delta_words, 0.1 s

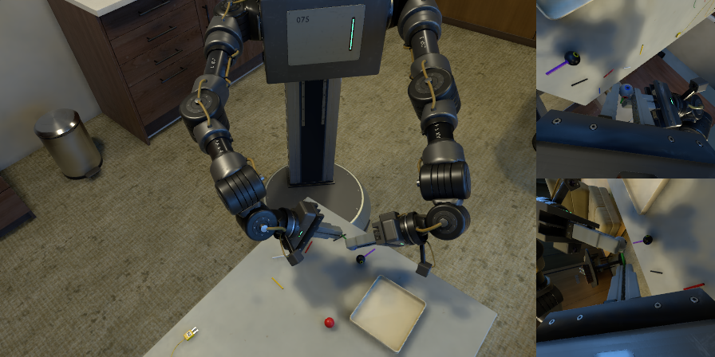R 105 755 503, 84 52 15, -47 84 -28, 2. L 145 758 473, -81 57 14, -57 -73 -37, 22. Camera 868, -5 74 67, 100 7 0

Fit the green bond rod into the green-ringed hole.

R near 1 ccw 1 close 2 L right 0 close 22
